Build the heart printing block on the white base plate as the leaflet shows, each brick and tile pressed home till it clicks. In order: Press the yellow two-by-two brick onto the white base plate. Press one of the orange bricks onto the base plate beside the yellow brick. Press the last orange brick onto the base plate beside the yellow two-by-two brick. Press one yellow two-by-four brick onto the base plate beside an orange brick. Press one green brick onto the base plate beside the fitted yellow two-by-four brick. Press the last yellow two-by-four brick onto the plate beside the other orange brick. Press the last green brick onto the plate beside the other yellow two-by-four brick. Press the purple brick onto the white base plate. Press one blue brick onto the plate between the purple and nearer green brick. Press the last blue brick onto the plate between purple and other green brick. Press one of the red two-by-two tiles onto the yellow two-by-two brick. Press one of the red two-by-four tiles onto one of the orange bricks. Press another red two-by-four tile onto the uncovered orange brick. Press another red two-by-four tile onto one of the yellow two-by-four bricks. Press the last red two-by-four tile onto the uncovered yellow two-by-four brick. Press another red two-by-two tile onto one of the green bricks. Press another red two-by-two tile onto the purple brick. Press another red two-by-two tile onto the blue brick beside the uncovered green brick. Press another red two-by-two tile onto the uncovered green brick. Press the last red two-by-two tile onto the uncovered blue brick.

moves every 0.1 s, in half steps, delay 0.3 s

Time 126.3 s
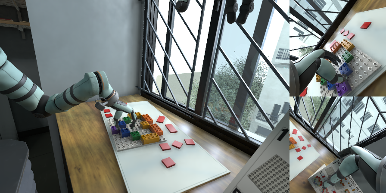C519 R524488303500600500588500547080t513490603i518589604m503590605e507457219 L489573377500600500407500463039t513487604i520435605m506435605e404562390

hold
hold
hold
hold
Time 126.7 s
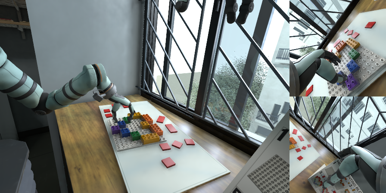C519 R524488304500600500588500547080t513490603i518589604m503590605e507457219 L486570382500600500407500463039t513486604i520435605m506435605e402561392

hold
L498498501
hold
hold
hold
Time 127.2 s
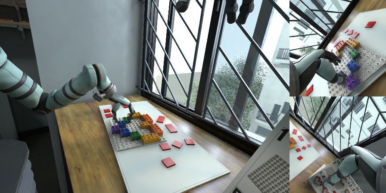C519 R524488303500600500588500547080t513490603i518589604m503590605e507457219 L486570382500600500407500463038t513486604i520435605m506435605e402561392

Lt500501501i500499501m500501500
Lt500506501i499493501m499508497
Lt500514501i496484501m498523482
Lt500520499i496482499m499524469
Lt500518498i495484497m501517466
Li496491497m501505479
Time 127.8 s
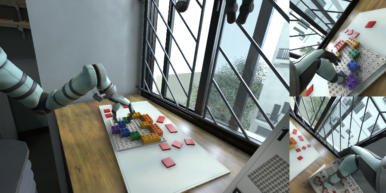C519 R524488303500600500588500547080t513490603i518589604m503590605e507457219 L486570382500600500407500463040t513488605i520433606m506438604e402561392

Lm500502491
Lm500501495
Lt500501500
L494498507t500493501i499508501
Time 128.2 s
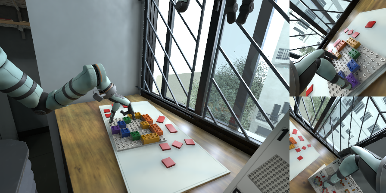C519 R524488303500600500588500547080t513490603i518589604m503590605e507457219 L486570382500600500407500463059t513509604i514412604m505462567e402561392

L483500522500498500500t500489498i499515493
L471504542500496500500t500488494i500517488
L459508563500494500500i501511488
L450510577500494500500t501497495i500502494
